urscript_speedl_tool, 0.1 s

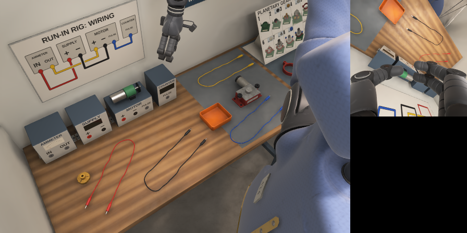R -45 767 907, -17 97 -18, -31 -22 -93, 21, tips 0 -23 159, 15 21 160, -15 21 160. Base. Camera 1142, -2 79 62, 100 3 0

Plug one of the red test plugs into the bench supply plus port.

speedl(in_tool([0.036, -0.019, 0.077, -0.21, -0.06, -0.08]), a=5)
rq_move(220)
set_thumb([0.000, 0.000, 0.000])
set_index([0.000, 0.000, 0.000])
set_middle([0.000, 0.000, 0.000])
set_base([0.000, 0.000, 0.00])
